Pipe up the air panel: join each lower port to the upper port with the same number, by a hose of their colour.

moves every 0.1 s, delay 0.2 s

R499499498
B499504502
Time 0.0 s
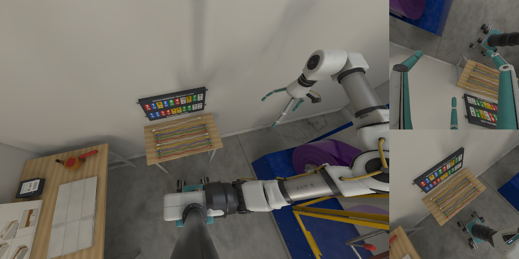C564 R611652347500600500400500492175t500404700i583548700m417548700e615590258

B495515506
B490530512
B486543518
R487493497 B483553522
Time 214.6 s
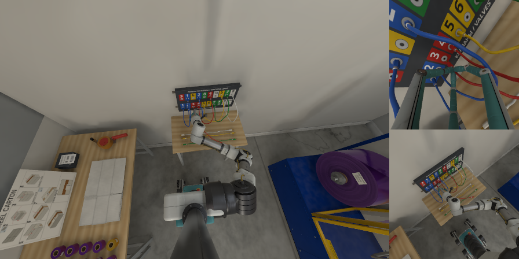C564 R499744406490557581507582443001t500492699i508501697m495500696e582726302

hold
R500495501
R501492504
R501493505
R500497505
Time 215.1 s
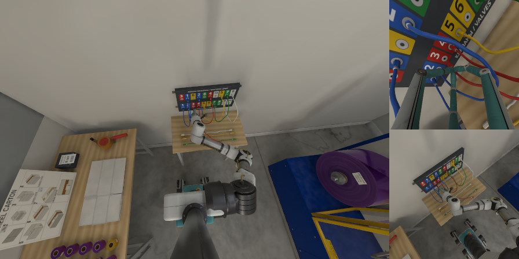C564 R499744406490557581507582443001t500492699i508501697m495500696e582726302

R498500504
R497501504
R497501504
R498500505
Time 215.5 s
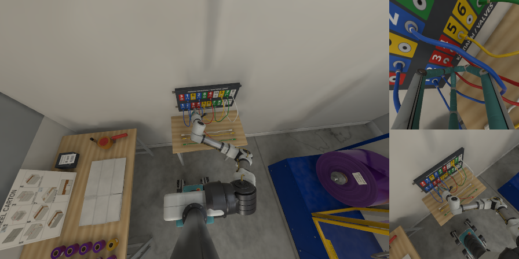C564 R500743408490557581507582443001t500492699i508501697m495500696e581725303

R498499504
hold
hold
R499499501
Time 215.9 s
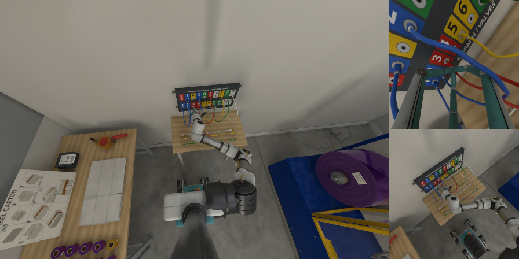C564 R499743409490557581507582443001t500492699i508501697m495501696e581725304

hold
hold
R500502501508500501500e503509488
R500504502516500502500
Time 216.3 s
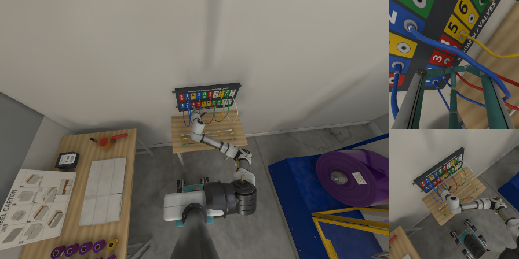C564 R499743410490557581507582443001t500492699i508501697m495501696e580725304

R500507501522500503500
R499507502524500503500
R498508502525500503500
R498507502524500502500
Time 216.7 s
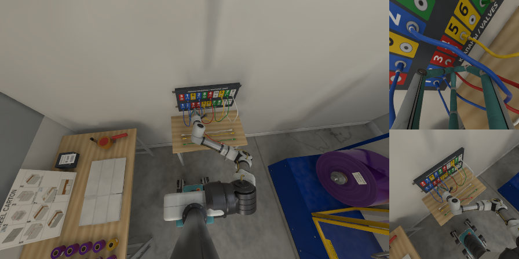C564 R499743411489546588505589454002t500491699i508501697m495500695e581729300

R498505506518499501500
R498502511
R498500514
R499499516
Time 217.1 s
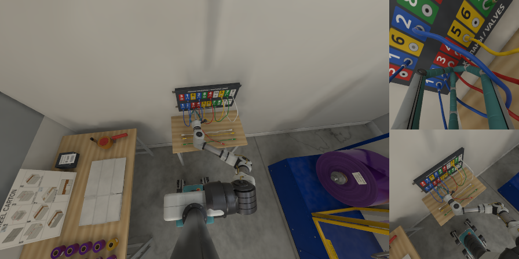C564 R499744412488523597503597477002t500491700i508500696m495500695e581734292

R500498515t500502500
R500498513t500503500
R500498510t500504500
Rt500505500
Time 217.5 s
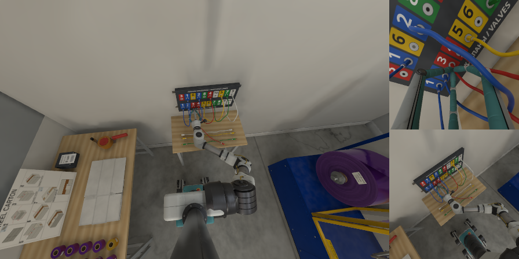C564 R498745415487519597503598481002t500490700i508500696m495500694e580734293

Rt500506499
hold
R500499511t500506498
hold
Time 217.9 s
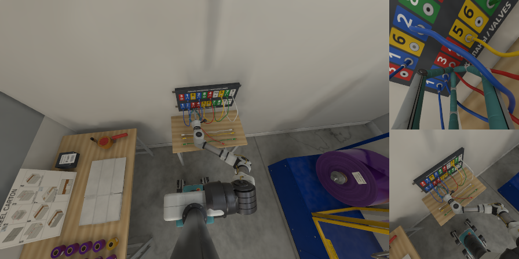C563 R498744415487519597503598481002t500491700i508501696m495501694e580734294

R500499507
R501499501t500506497
R502499496
R502499494
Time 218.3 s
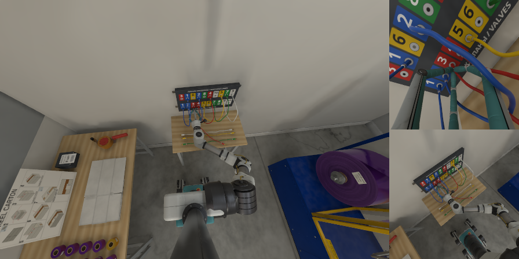C564 R498744415487519597503598481002t500491700i508501696m495501694e580734293

R501498494t500503499
Rt500501500
hold
Rt500501500
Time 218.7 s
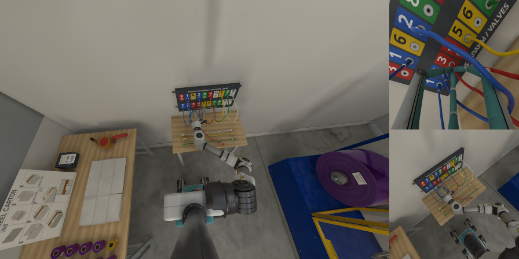C564 R499744412487519597503598481002t500491699i507500696m495500695e582734291

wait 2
Rt500492500i505507502m493508504
Ri507508503m491509504
R500499497i507508503
Rm495504502
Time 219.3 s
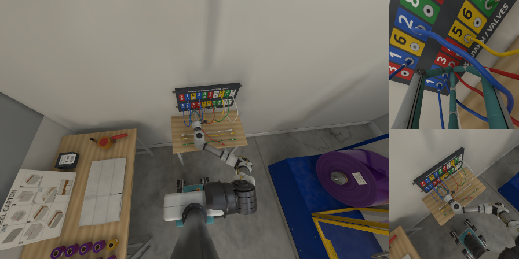C564 R500744411488519597503598481005t500488699i508501697m493500696e582734290

hold
hold
hold
hold
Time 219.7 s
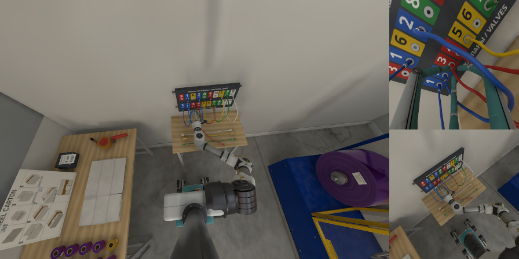C564 R500744411488519597503598481021t500482700i514508700m485508699e582734290

R499499499
Ri501501500
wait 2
R500483494t500501500m500501500
R500465489
R501444484
R502434480
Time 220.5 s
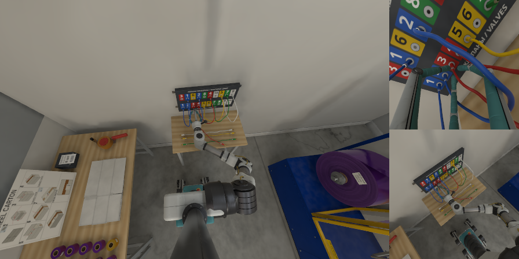C564 R500744411488519597503598481021t500483700i514508700m485508699e582734290

R503440467500501500500
R504453452500502501500
R505474436499504501500i500499500
R506490427499507502500
